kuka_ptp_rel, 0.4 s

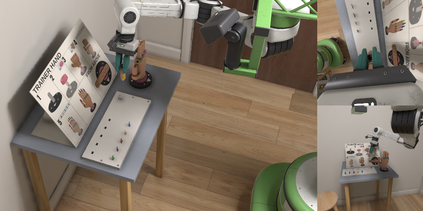R joints 55 65 -75 87 -101 93 -55, 840 -27 215, 4 31 -95, 99 -13 0, 17. Torso joints 458. Base. Camera 461 1322 1641, 11 -64 -76, -98 -20 3

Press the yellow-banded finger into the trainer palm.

PTP_REL {A1 8.20, A2 2.99, A3 1.56, A4 0.82, A5 4.24, A6 4.06, A7 -6.27}
GRIP(9.4)
